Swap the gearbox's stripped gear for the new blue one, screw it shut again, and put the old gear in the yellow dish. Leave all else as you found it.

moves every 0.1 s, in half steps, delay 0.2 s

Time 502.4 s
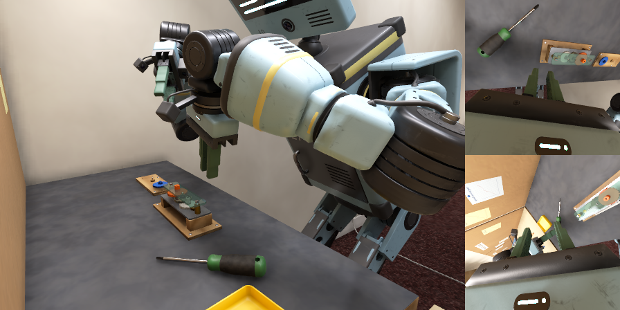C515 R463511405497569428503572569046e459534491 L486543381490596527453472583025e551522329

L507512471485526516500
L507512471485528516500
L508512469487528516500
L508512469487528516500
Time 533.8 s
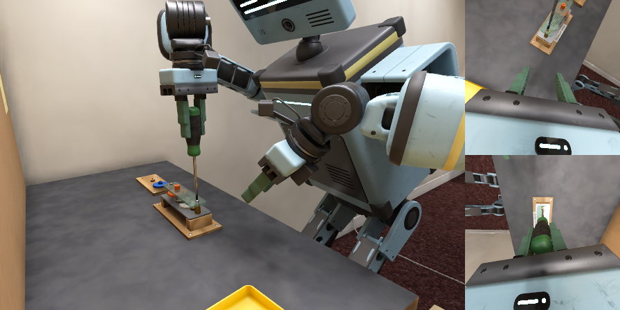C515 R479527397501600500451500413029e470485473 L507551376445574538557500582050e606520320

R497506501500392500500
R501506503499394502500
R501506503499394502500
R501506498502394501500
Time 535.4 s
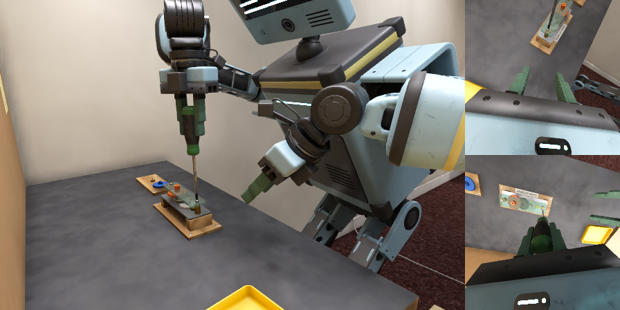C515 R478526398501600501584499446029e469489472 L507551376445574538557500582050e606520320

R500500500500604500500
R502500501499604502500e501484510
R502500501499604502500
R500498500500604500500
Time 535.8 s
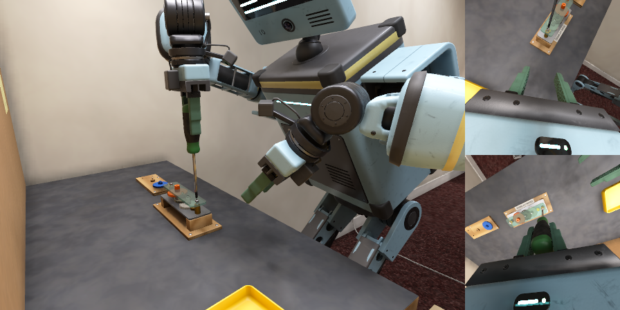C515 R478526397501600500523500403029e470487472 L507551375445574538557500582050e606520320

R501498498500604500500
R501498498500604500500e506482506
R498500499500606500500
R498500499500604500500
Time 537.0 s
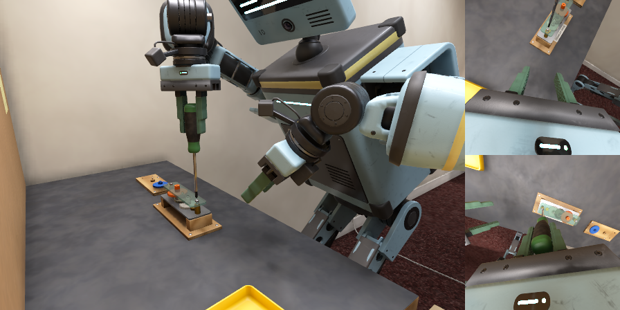C515 R478526397499600499417500556029e474475474 L507551376445574538557500582050e606520320

R500498500500604500500
R497500501500604500500
R499500502500604500500
R500500500500604500500e520476499
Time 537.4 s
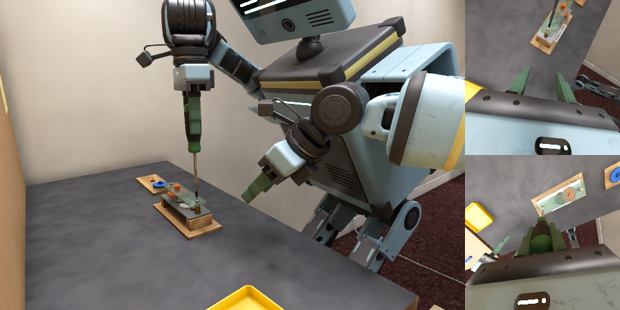C515 R478525397499600500482500598029e477471474 L507551376445574538557500582050e606520320

R502500501500598500500
R500498500500560500500
R500498500500520500500
hold
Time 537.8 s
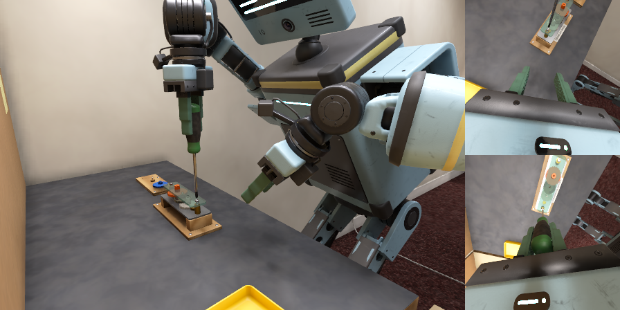C515 R478526398499600501552500585029e481466474 L507551376445574538557500582050e606520320

hold
hold
R499502497
R499510497
R500516500500492500500
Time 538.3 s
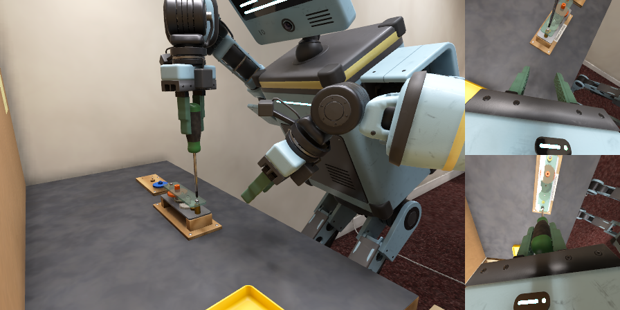C515 R478526397499600501555500583029e481467474 L507551376445574538557500582050e606520320

R500512500500456500500
R500504500500416500500
R500504500500398500500
R500504500500396500500
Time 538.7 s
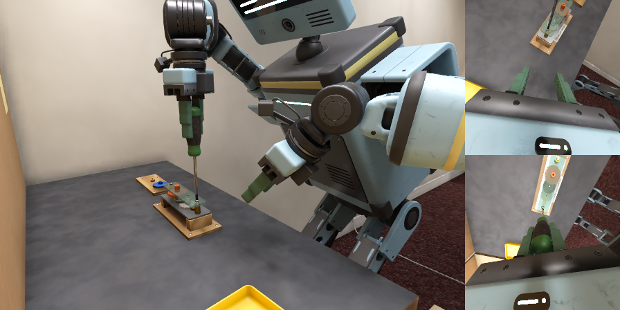C515 R478527397499600501535500594029e480468474 L507551376445574538557500582050e606520320

R500504500500396500500
R500504500500394500500
R500504500500394500500e487518501
R500506500500396500500
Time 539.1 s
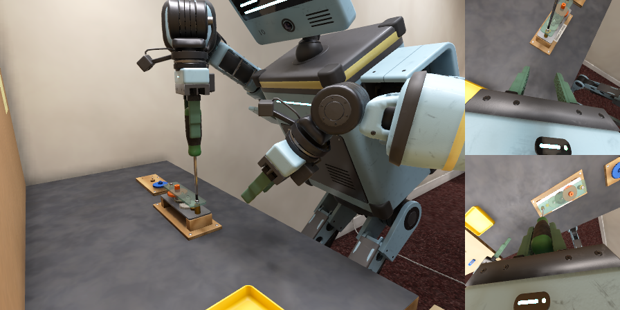C515 R479527397499600500449500586029e475474474 L507551376445574538557500582050e606520320

R500506500500394500500
R497506498501394498500
R497506498501394498500
R497506501498394499500
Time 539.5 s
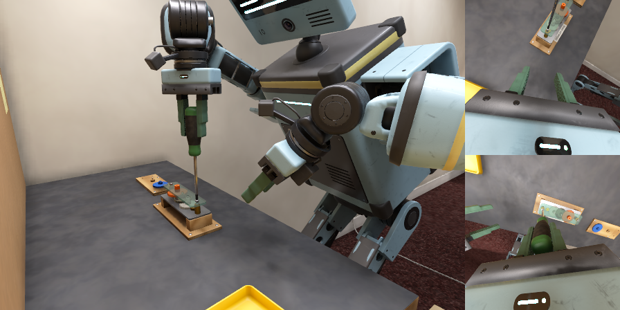C515 R479527397500600500403500524029e473478474 L507551376445574538557500582050e606520320

R501506503497394501500
R498506499500394500500e494516501
R498506499500394500500
R498506499500394500500
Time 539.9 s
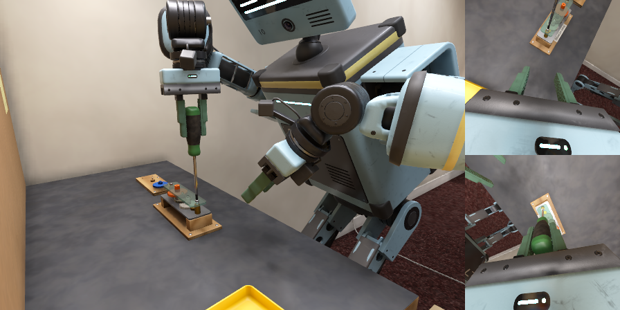C515 R479527397501600499415500447029e471482473 L507551376445574538557500582050e606520320

R499506497500394500500
R499506497500394500500
R497506501498394499500
R499506502498394499500
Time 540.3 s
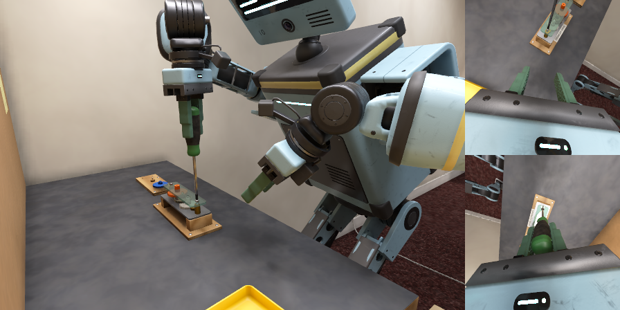C515 R479527397501600501479501402029e470486472 L507551376445574538557500582050e606520320

R499506502498394499500
R501506498500396500500e499508497
R501506498500394500500
R500506500500400500500
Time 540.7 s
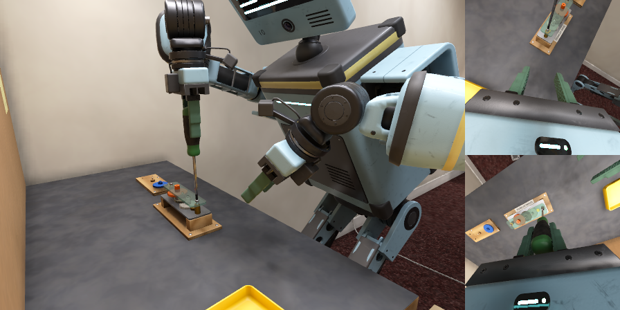C515 R478527397501600501555500416029e470489471 L507551376445574538557500582050e606520320

R499506502498438499500
hold
R498506499501496498500
R499506497
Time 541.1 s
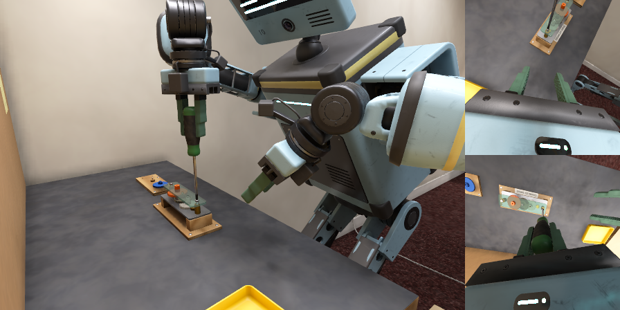C515 R478527397500600501587500451029e469490471 L507551376445574538557500582050e606520320

hold
R500504500
R500498500
R503490499499506502500
R503488499499544502500
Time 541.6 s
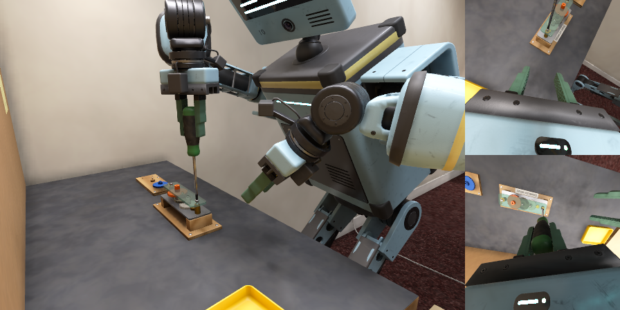C515 R478527397501600501587500451029e469490471 L507551376445574538557500582050e606520320

R500494500500584500500
R497498501500602500500
R498500499500604500500
R499500502498602499500e500484507
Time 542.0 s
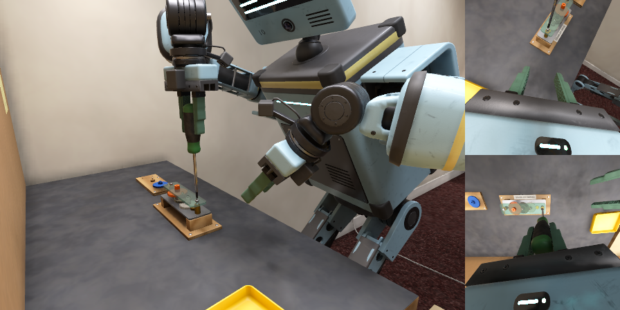C515 R479525397501600501566500425029e470488471 L507551376445574538557500582050e606520320

R500498500500604500500
R500498500500604500500
R501500498500604500500
R500500500500606500500
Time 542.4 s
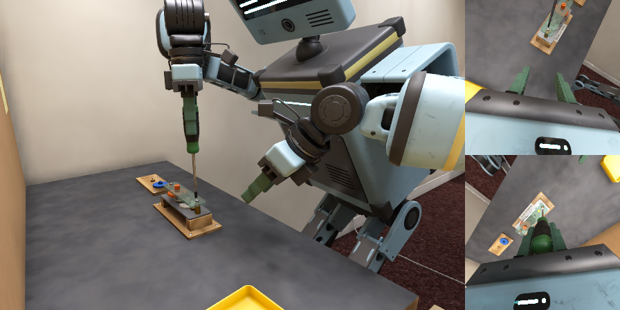C515 R478525397501600500484500401029e470485472 L507551376445574538557500582050e606520320

R499500502500606500500e504480508
R500498500500604500500
R498498499500604500500
R500500500500604500500
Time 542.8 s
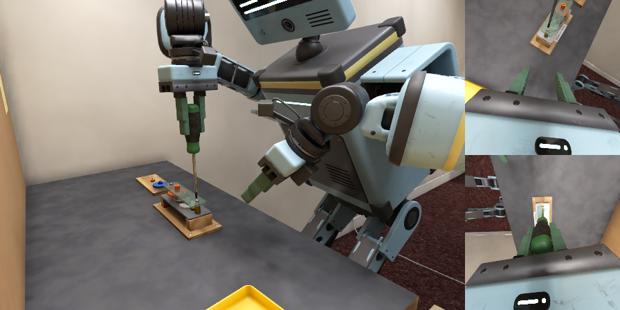C515 R478526397501600500424500435029e471482473 L507551376445574538557500582050e606520320

R500500500500604500500
R501500498502604501500
R501498498502604501500e515474503
R502498501499604502500
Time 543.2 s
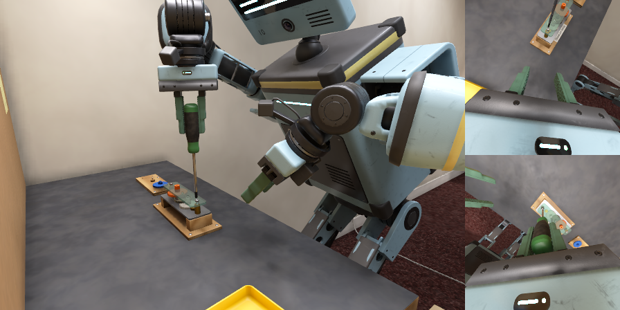C515 R478526397500600499402500519029e473478474 L507551376445574538557500582050e606520320

R499498502500606500500
R499500502500604500500
R500500500500604500500
R500500500500604500500
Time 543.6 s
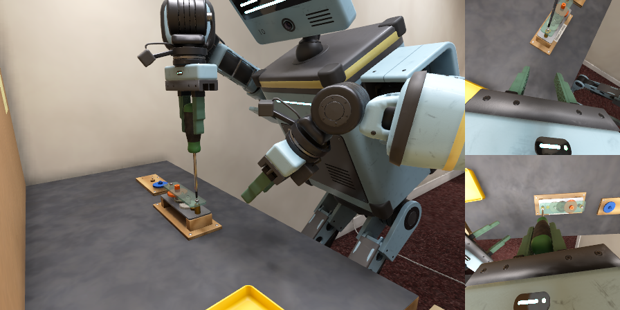C515 R478525397499600500437500578029e475474474 L507551376445574538557500582050e606520320

R500498500500604500500e520474499
R500498500500604500500
R502498501500596500500
R500500500500560500500
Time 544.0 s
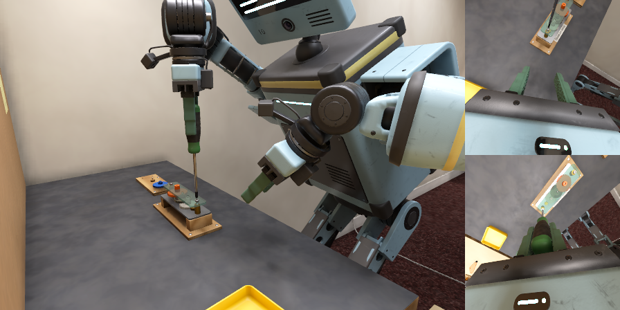C515 R478525397499600500521500598029e480468474 L507551376445574538557500582050e606520320

R500500500500522500500
hold
hold
R499500502
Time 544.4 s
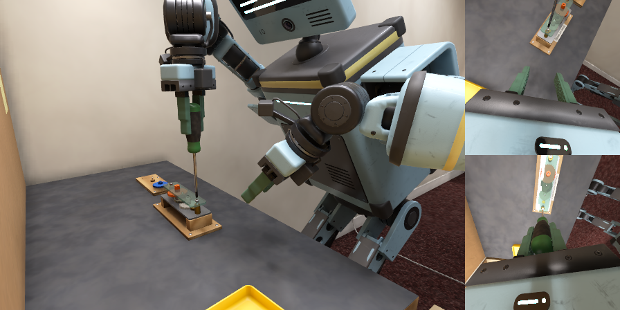C515 R478525397499600501556500583029e481466474 L507551376445574538557500582050e606520320

hold
R499508502
R500516500500492500500
R500512500500456500500
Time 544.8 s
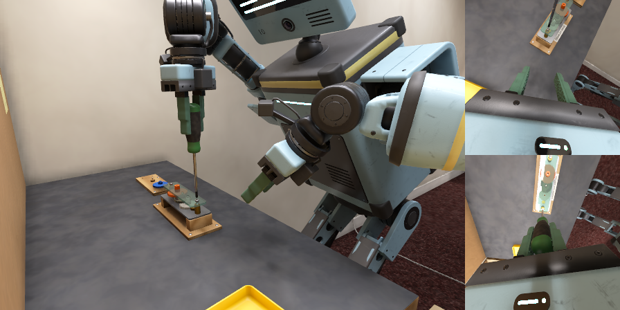C515 R478526397499600501556500583029e480467474 L507551376445574538557500582050e606520320

R500506500500416500500
R500506500500398500500
R499506502500394500500
R499506502500394500500
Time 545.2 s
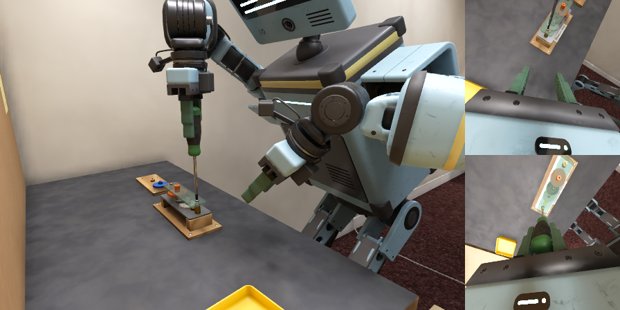C515 R478527397499600500516500599029e478469474 L507551376445574538557500582050e606520320

R499506502500394500500
R500506500502394501500e489520498
R500506500502394501500
R500506500502394501500
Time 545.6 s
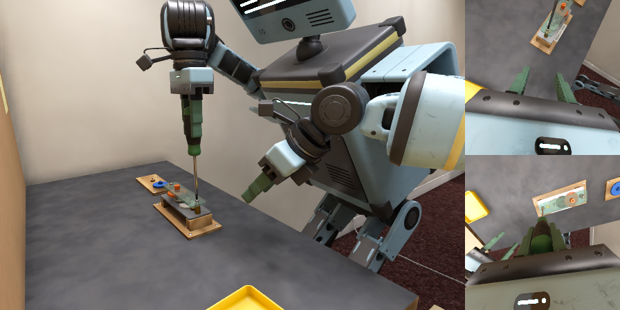C515 R478527397500600499441501580029e474474475 L507551376445574538557500582050e606520320

R497506498503394499500
R497506498503394499500
R497506501500396500500
R501506503499394502500e492514502
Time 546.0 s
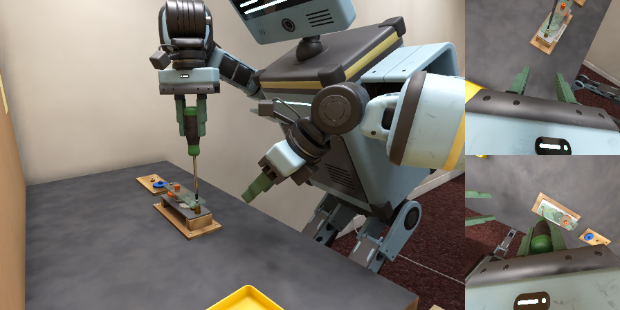C515 R478527397501600500400501504029e472480474 L507551376445574538557500582050e606520320

R501506503499394502500
R498506499502394501500
R498506499502394501500
R497506501500394500500
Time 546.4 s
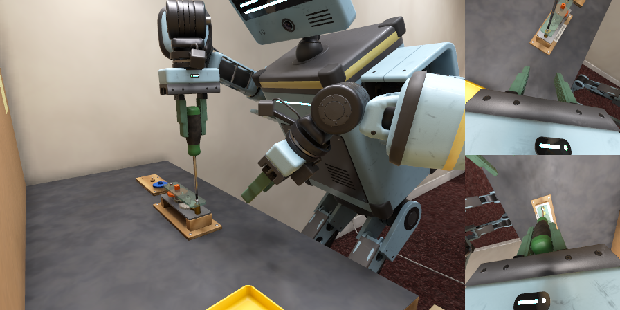C515 R479527397501600499421500439029e471482474 L507551376445574538557500582050e606520320

R497506501500394500500
R497506501500394500500
R499506502499394502500
R499506502499394502500e497506501
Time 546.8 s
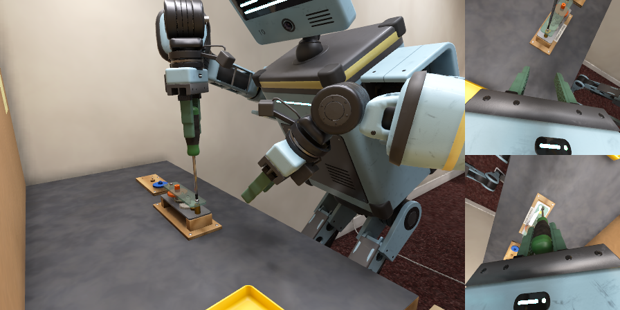C515 R478527397502600500489500401029e470486473 L507551376445574538557500582050e606520320

R497506501500394500500
R499506497502394501500
R501506498501402503500
R497506501500438500500
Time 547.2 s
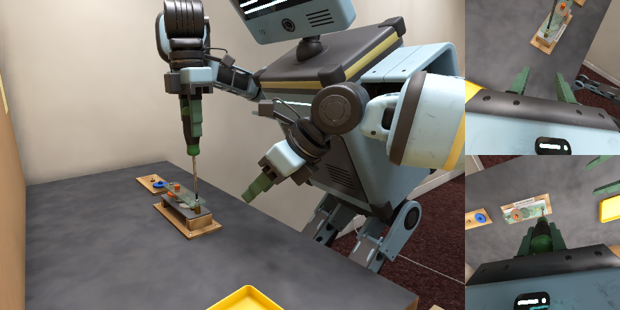C515 R478527397502600500563499423029e469488472 L507551376445574538557500582050e606520320

hold
R497506501500496500500
R500506500
hold
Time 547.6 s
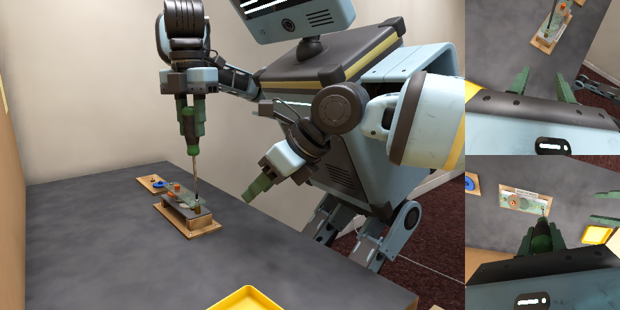C515 R478527397501600501587499451029e469490472 L507551376445574538557500582050e606520320

R500498500
R497490501500508500500
R497488501500544500500
R501492498502584501500
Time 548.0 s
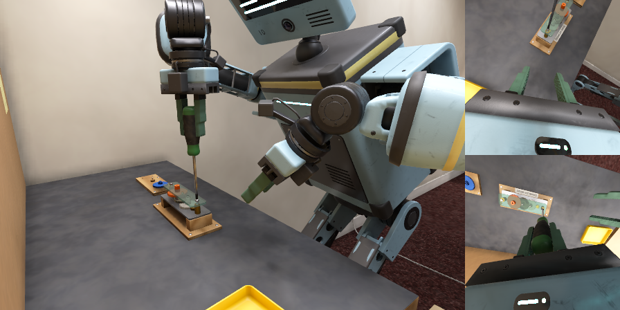C515 R478526397501600501587500451029e469490472 L507551376445574538557500582050e606520320

R502498497502600501500
R501500498500604500500
R502500501499604502500
R502500501499604502500e502484508
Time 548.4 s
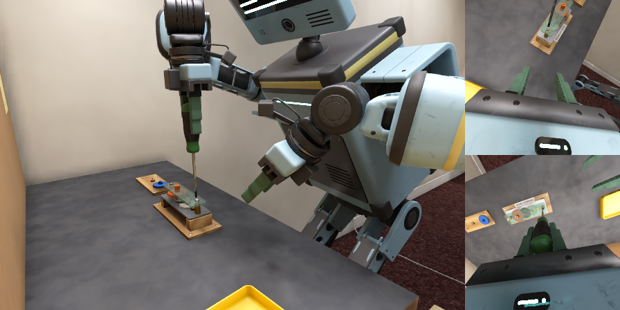C515 R478525397501600501533500405029e470487472 L507551375445574538557500582050e606520320

R501498503498604499500
R499498502498606499500
R500500500500606500500e506480502
R500500500500604500500
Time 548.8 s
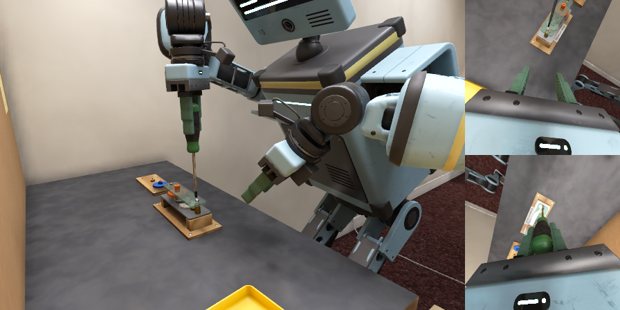C515 R478525398501600499455500411029e470484473 L507551376445574538557500582050e606520320

R501498498500604500500
R501500498500604500500
R500500500500604500500
R498498499500604500500e511478502
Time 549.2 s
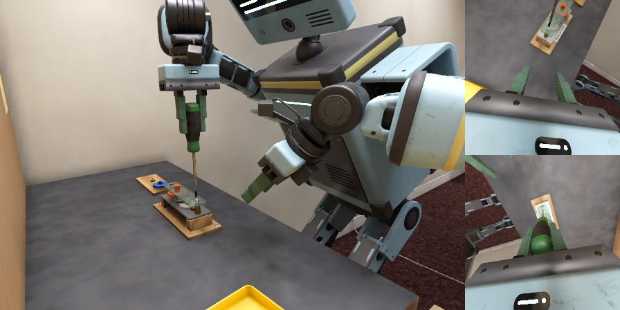C515 R478525397500600499408500460029e471481474 L507551376445574538557500582050e606520320

R500500500500604500500
R500500500500604500500
R500500500500604500500
R500498500500604500500
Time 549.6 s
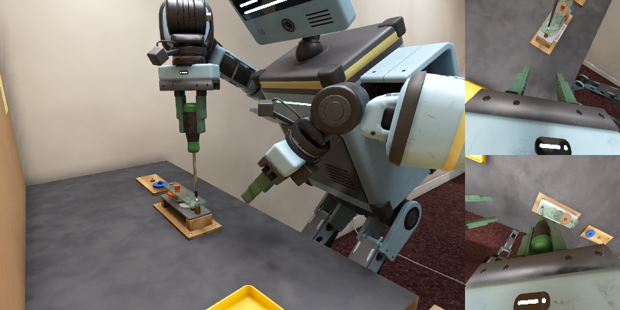C515 R478525397500600499412500547029e474476474 L507551376445574538557500582050e606520320

R500498500500604500500e516474501
R500498500500604500500
R500500500500604500500
R499500502500604500500
